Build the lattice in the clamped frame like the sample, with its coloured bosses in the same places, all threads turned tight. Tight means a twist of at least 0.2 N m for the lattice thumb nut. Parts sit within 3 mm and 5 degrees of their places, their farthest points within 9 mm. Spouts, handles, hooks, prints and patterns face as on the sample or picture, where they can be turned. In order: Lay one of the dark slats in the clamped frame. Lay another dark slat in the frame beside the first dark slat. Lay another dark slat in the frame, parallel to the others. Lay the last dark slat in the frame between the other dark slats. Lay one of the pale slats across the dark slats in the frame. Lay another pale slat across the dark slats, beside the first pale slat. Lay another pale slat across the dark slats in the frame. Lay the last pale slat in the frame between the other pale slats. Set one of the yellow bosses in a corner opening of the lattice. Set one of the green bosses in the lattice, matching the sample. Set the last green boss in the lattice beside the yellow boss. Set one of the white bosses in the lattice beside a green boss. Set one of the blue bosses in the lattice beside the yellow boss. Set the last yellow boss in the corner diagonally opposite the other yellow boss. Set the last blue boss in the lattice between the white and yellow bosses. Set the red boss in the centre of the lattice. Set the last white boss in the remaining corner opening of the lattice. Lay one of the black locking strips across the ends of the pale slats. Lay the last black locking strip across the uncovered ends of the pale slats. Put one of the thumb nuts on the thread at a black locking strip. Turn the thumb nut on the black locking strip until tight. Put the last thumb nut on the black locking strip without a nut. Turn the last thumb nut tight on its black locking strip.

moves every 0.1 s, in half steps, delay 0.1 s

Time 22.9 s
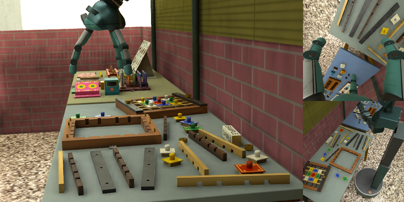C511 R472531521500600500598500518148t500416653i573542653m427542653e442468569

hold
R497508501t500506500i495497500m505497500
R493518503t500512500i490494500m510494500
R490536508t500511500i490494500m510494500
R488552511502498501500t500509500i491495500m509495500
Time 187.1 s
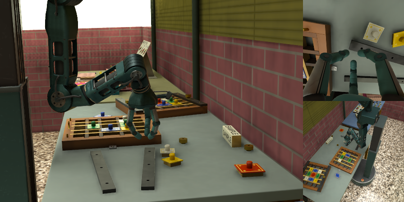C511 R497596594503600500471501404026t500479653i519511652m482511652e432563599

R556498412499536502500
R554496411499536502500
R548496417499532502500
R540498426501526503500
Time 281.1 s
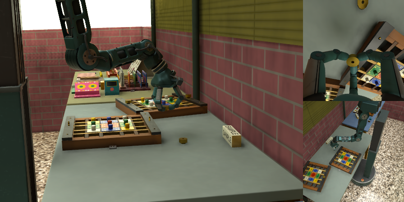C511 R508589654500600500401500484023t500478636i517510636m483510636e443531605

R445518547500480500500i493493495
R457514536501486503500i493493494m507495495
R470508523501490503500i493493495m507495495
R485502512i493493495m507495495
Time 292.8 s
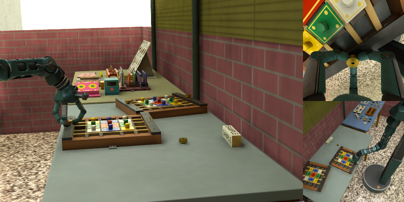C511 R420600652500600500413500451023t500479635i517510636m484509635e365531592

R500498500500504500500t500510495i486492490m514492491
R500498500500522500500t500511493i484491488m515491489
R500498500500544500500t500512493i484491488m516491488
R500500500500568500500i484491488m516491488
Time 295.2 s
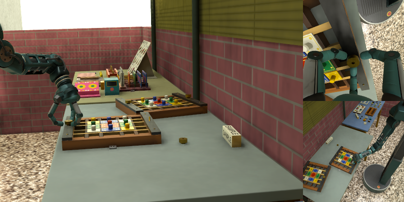C511 R420600652500600500412500548037t500474636i523514637m476514636e372528606

R498500499501400498500t500504500i498499500m502499500
R498500499500400500500t500506500i493496500m507496500
R501500498500404500500i491495500m509495500
R502500501501422498500t500500499i499499499m501499499
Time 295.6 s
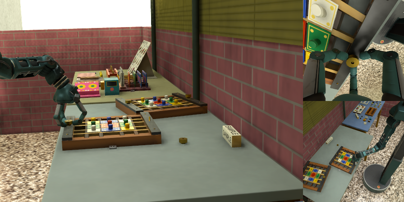C511 R420600652500600499403500476027t500477637i518511637m481511637e366530595

R500500500501446498500t500504497i496497495m505497495
R501500498501490498500t500509494i489494490m511494490
R501500498500534500500t500508495i489494492m510494492
R500500500499568502500t500509495i490494494m510494494
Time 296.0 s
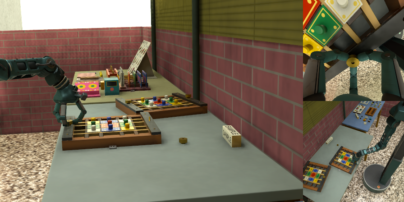C511 R420600652501600500406500465023t500479635i516510634m483510634e365531593

R500500500502590501500t500509496
R500498500500600500500i490494494m511494494
R500500500500602500500t500511494i488493492m512493492
R500500500500600500500t500512493i486492491m514492490
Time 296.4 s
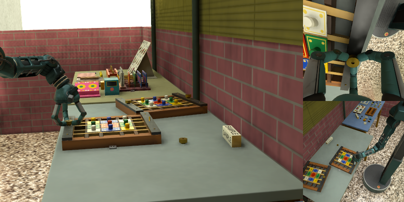C511 R420600652500600500407500536023t500479635i516509634m483510634e370529603

R501500498499600502500t500513492i485491490m515491489
R501500498499600502500i486492490
R499500497499602502500m515491490
R499500497499600502500
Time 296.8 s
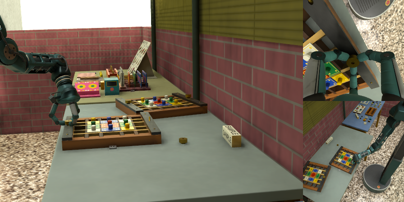C511 R420600653500600500457500590022t500480635i516509634m483510634e378524615

R499500497500596500500t500510495i489493493m511493493
R499498497500580500500t500503498i496498498m504497498
R498498496501554503500t500499500i500500501m500500499
R498500496502510501500t500499500i501500500m499500500
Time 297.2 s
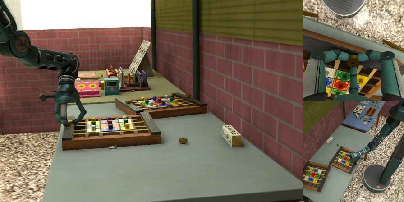C511 R420600653500600499514501599024t500479636i517510635m482510635e386519621

R498500496502466501500t500498499i501501499m499501499
R499502497502430501500t500498499i501501499m499501499
R498502499500408500500t500497500i502501499m498501499
R498500499501400498500i502501499
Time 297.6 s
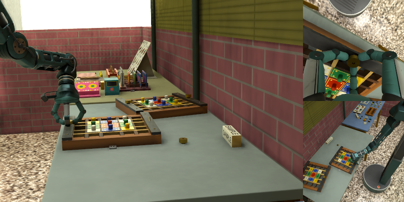C511 R420600652499600499470500595029t500476635i519511635m480511635e380522617

R500500500501398498500m498501500
R499500502501398498500
R500500500501400498500i501500500
R500500500501400498500t500499500i501501501m499500501
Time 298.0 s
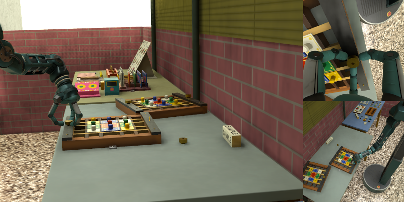C511 R420600652500600500412500548033t500475635i521512634m478512635e372528606

R500500500501398498500t500503501i500500502m501500502
R500500500500400500500t500505501i495497502m506497502
R501498498500404500500i492496501m508495501
R500498500501422498500t500499500i496498500m504498500
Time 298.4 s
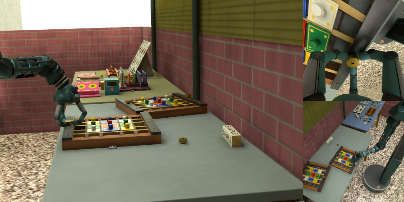C511 R420600652500600499403499475026t500478637i518510637m482510637e366530595

R500500500501444498500t500500499i500500499
R500500500501470498500t500506496i494496495m507496494
Rt500512493i487492490m514492489
R500500500500498500500t500512493i485491489m516491488
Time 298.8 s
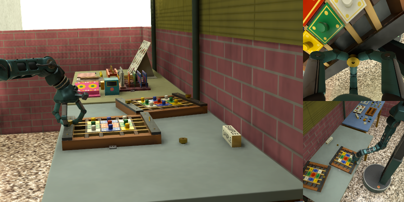C511 R420600652501600500413501451024t500479636i517510636m483510636e365531592

Rt500509495i488493492m512493491
Rm511493492
hold
hold
R499498497
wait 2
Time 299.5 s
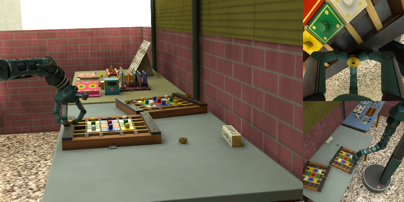C511 R420600652501600500413501451023t500479636i517510635m484509636e365531592

R499498497502522501500t500510494i486491490m514492490
R499498497502546501500t500512493i484490488m516491488
R498498496499570502500t500512492i483490487m516490487
R497498498499590502500i484490488
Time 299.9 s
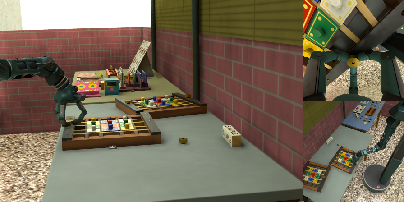C511 R420600652500600500402500479023t500479636i517510635m484509636e366530595

R497498498500600500500i484490488
R498498496500602500500i484490488
R498498496499602502500
R497498498497602501500
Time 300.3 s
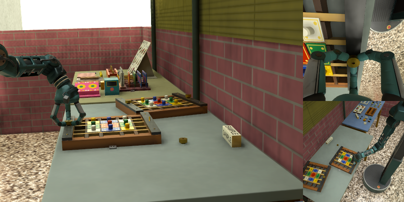C511 R420600652500600501414500552023t500479635i516510635m483510636e372528606

R497498498497602501500
R498498496499602502500
R498498496499602502500
R497496498499596502500t500509495i488492491m513492490
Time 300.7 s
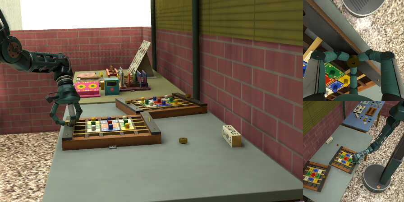C511 R420600652500600500474500597023t500479635i517510635m483510636e381522617

R497496498499578502500t500503498i495497497m505497497
R498496496500554500500t500499500i500500501m501500500
R498498496500510500500t500499500i501500500m499500500
R497498498500466500500t500498500i501501500m499501500
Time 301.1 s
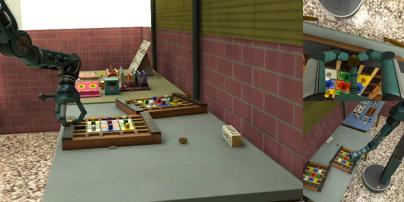C511 R420600652500600500512500599026t500478636i518511637m482510637e385519620

R497500498500432500500t500498500i501501499m499501499
R497500501500410500500t500496500i504502499m496502499
R499500502500398500500i504503500
R500500500500396500500m497502499
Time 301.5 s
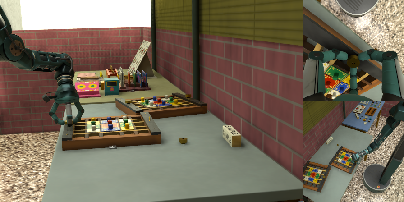C511 R420600652500600500453500588034t500475635i521512636m478513636e378524614

R498500499500398500500t500499501
R498500499501400498500m499500500
R500500500501400498500
R500500500501398498500t500504500i498499500m502499500
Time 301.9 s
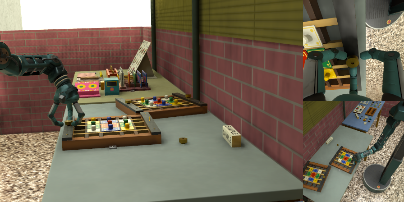C511 R420600652500600500405500531037t500474636i523513636m476514636e370529602

R501500498501400498500t500509500i493496500m507496500
R501498498501404498500t500505500i496497500m505497500
R500498500501422498500t500502498i497498498m503498498
R498500499500448500500t500505495i493496494m507496494
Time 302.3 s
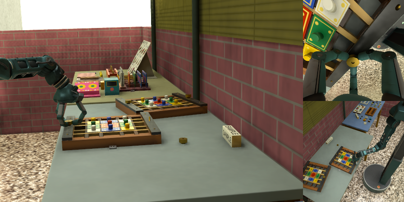C511 R420599652501600500407500463027t500478637i518511636m481511636e365531593

R500500500500490500500t500509492i488493490m512493490
R499500502500534500500t500507495i492495495m508496495
R497498501502568501500i494496496
R497498501502590501500i493496496
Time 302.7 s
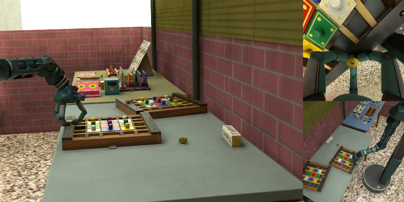C511 R420600652500600500402500480024t500479635i517510633m483510634e366530594

R499498502500600500500t500508495i491495494m509495494
R500498500498602499500t500510494i490494493m511493493
R500498500498602499500i489493492m511493492
R500498500499600502500m512493492
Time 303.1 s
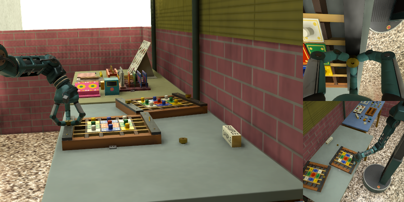C511 R420600652500600500415500552023t500479635i516509633m483510634e372528606

R500498500499600502500
R501498498499602502500i490493493
R501498498500600500500m511493492
R501498498500596500500t500507496i492495495m509494495
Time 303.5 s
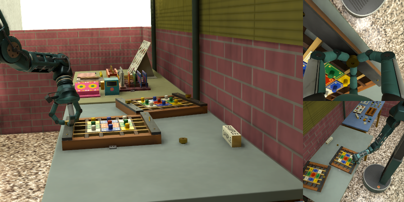C511 R420600653500600500474500597023t500480635i516509633m483510633e380522617

R501498496499580502500t500502498i497498498m503498498
R501498496499554502500t500499500i500500499m500500501
R501498496500510500500t500498500i501500500m499500500
R499498497500466500500t500498500i501500500m499501500
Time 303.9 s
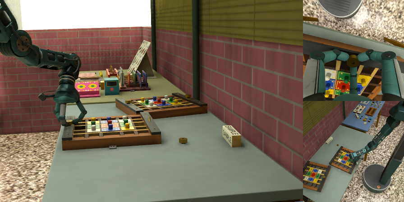C511 R420599652500600499512501599026t500478635i518510634m481511635e385519620

R499500497502430501500t500497500i501501499m498501499
R498502499502408501500
R498502499501400498500m499501499
R499500502501398498500
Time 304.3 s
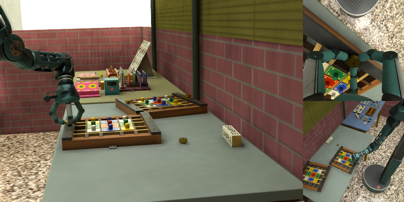C511 R420600652499600500453500588031t500475635i519511633m479512634e378524614

R500500500501398498500
R501500498501400498500t500499500i501501501m500500501
R498500499501400498500t500499501i503501502m499501502
R498500499501400498500t500503502i501500503m500500503
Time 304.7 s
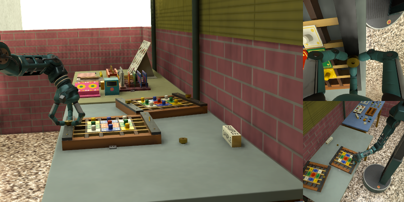C511 R420600652500600500405500530032t500475635i520512634m479512634e370529602

R498500499500400500500t500505501i495497502m505497502
R501500498500404500500t500505501i493496502m508495501
R502498501501422498500t500499500i496498501m504498500
R500500500501444498500t500500499i500500499m501499499
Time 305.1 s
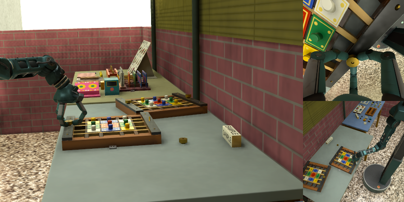C511 R420599652500600500407500463026t500477637i517510637m482510638e365531593

R500500500501470498500t500506496i493496494m508496494
Rt500512493i486492489m514492489
R500500500500498500500t500515491i482490486m518489485
Rm517490487
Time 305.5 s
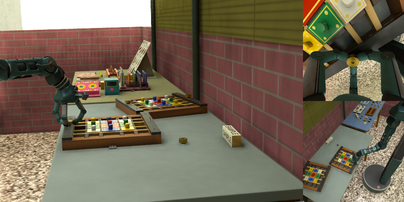C511 R420600652501600500413500451023t500479636i516509635m483510636e365531592

hold
R499498497500504500500
R499498497500522500500
R498498499500544500500
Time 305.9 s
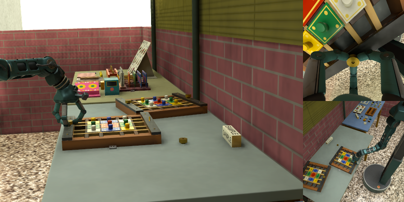C511 R420600652501600500410501456023t500479636i516509635m483510635e365531592

R498498499502570501500
R499498497501590503500
R499498497499598502500
R499498497498602499500
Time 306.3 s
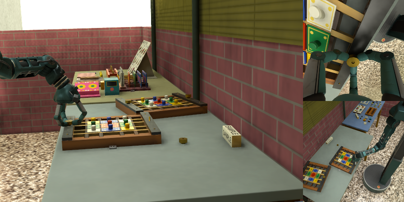C511 R420600652500600500401500517023t500479636i516509635m483510636e369529600

R499498497498602499500
R499498497500602500500
R498498496500600500500
R498498496499600502500
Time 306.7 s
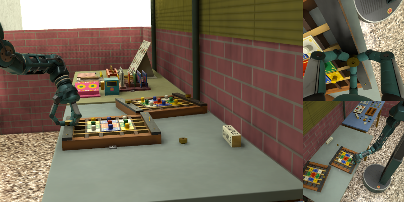C511 R420600653501600500441501580023t500479635i516509635m483510636e376525612

R498498496501600503500
R498498496501598503500t500509495i487492491m513492491
R498498496499580502500t500503498i495497497m505497497
R498498496500552500500t500499500i499500500m500500501
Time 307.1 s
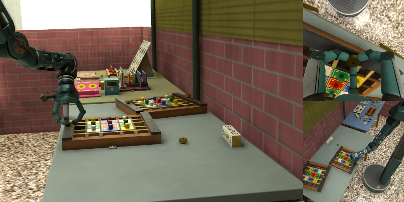C511 R420600653500600499506501600023t500479636i517510636m483510636e385520620

R498498496502508501500t500499500i501500500m499500500
R498500496502466501500t500498500i501500500m499501500
R497502498502432501500t500497500i501501499m499501499
R497500501502408501500t500496500i504502499m497502499
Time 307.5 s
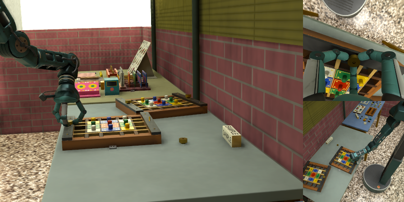C511 R420599652500600500489500599029t500476636i519511636m480512637e383521618

R497500501500398500500i505503499m496502499
R499500502501396498500i504502500
R500500500501398498500i502501501m498501500
R501500498501400498500t500500501
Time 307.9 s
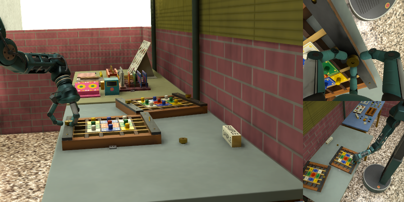C511 R420600652500600500423500564037t500474636i523513636m477514636e374527608

R500500500500400500500
R498500499500402500500t500503500i498499500m502499500
R498500499501400498500t500509500i493496500m507496500
R501500498501402498500t500502500i497499500m503498500
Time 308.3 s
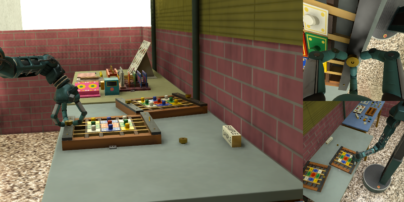C511 R420600652500600499400500493032t500476637i521512636m478512636e367530597

R501500498501420498500t500502498i496498497m504498497
R500500500503448499500t500506494i492495493m508495493
R500500500502492501500t500512492i486492489m514492489
R497500501500534500500
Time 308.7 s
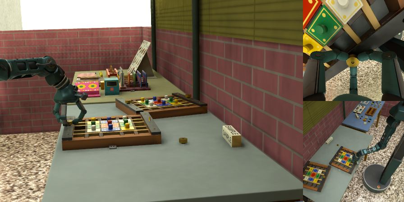C511 R420600652500600500410500457024t500479635i517510633m482510634e365531592

R497500501500568500500t500513494i486492491m515491491
R497500501500590500500
R499500502500600500500t500512493
R500500500499602502500
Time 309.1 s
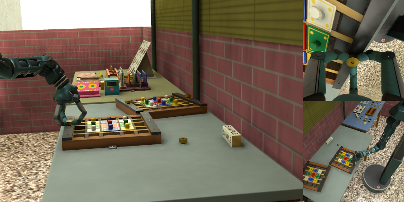C511 R420600652500600501401500516024t500479635i517510634m482510634e369529599

R500500500497602501500m515491489
R500500500497602501500
R501500498498600499500
R501500498500600500500
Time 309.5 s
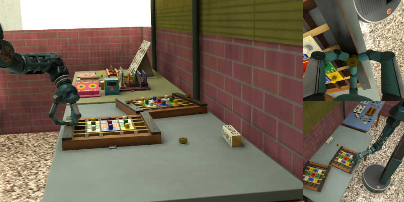C511 R420599652500600500440500580024t500479635i517510634m482510634e376525612

R501500498499600502500
R499500497499596502500t500509494i489494492m512493492
R501500496499580502500t500503499i496498498m504497498
R501500496499554502500t500499500i501500500m500500501
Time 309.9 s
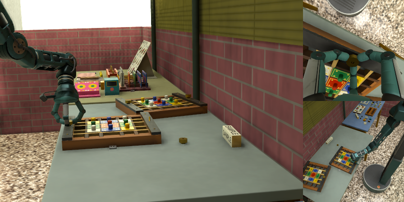C511 R420599653500600500505500600024t500479635i517510634m482510635e384520619

R499500494499510502500t500499500m499501500
R499500497500466500500t500498500i501501500m498501500
R498502499500430500500t500497499i501501499m498501499
R500502500500410500500t500496500i502501500m498501500
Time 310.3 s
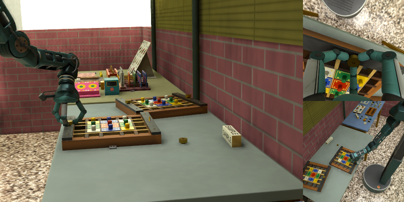C511 R420600652500600499487501599029t500477635i518511635m480512635e382521618

R500500500501402498500i502501500m498501499
R500500500503398499500t500499500
R500500500501398498500i502501500m499500500
R500500500501400498500t500499500i502501501m500500501
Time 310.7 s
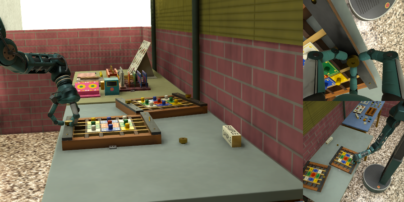C511 R420600652500600500423500564033t500474635i520512635m478513634e374527608

R500498500500400500500t500499501m499500502
R498500499500400500500t500503501i499500502m501500502
R498500499501400498500t500507501i494497501m505497501
R501500498501404498500t500501500i499499500m502499500
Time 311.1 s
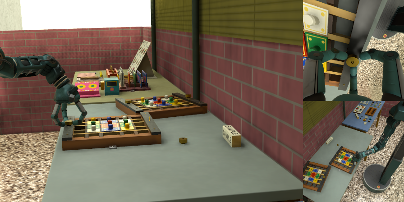C511 R420600652500600499400500493031t500476637i520512636m479512637e367530597

R500500500501420498500t500503498i496498497m505497497
R500500500501442498500t500507494i492495493m509495492
R500500500501470498500t500515492i484491489m517490488
R500500500t500512493i486492491m514492491
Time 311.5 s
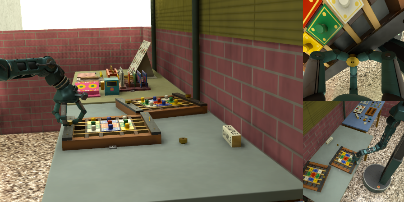C511 R420600652501600500413501451024t500479635i517510634m482510634e365531592

Rt500509496i490494494m510494494
Rt500509495i489494493m510494493
Ri490494494m509495494
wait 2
R499500502
R499500502501500503500
hold
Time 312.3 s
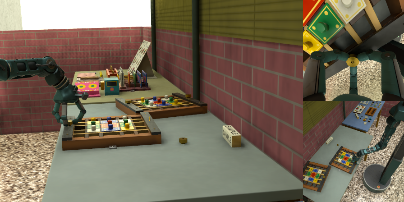C511 R420600652501600500413501451023t500479635i517510634m483510634e365531592

R499502502500500500500t500510494i488493492m511494492
Rt500509495i489494493m510494493
R499500502500512500500
R499500502502532501500t500511494i487492492m512493492
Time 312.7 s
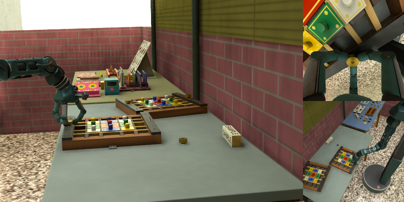C511 R420600652501600500413500452023t500479635i517510634m483510634e365531592

R499502502502556501500t500512493i485492490m514493491
R499502502500580500500t500513492i485491489m515492489
R499502502500596500500
R499502502500602500500
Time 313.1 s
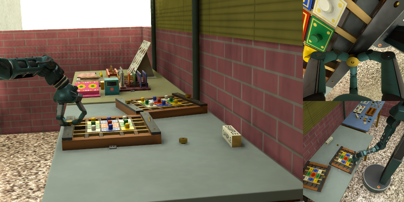C511 R420600652500600500400500497023t500479635i517510634m483510634e368530598

R500502500500602500500
R500502500500602500500
R500500500499602502500
R501500498499602502500
